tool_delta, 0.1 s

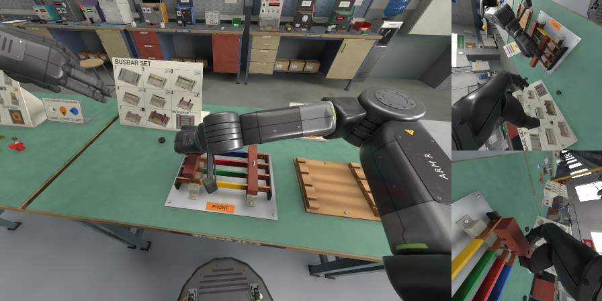R -94 356 329, 8 82 57, -99 1 12, 24, tips 14 27 124, 23 67 125, 6 67 125, -10 43 56, -22 42 51. L -325 159 321, -16 77 62, -98 -19 -2, 79, tips 15 0 125, 24 -94 126, 6 -94 125, -10 -40 66, -21 -39 59. Base. Camera 482, 1 74 68, 100 -1 0

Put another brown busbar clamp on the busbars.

R502500503499502501485t501525492i499488496m500488495r500499500l501500500 L500500500t500499500i500500500m500500500r500500500l500500500 B500500500
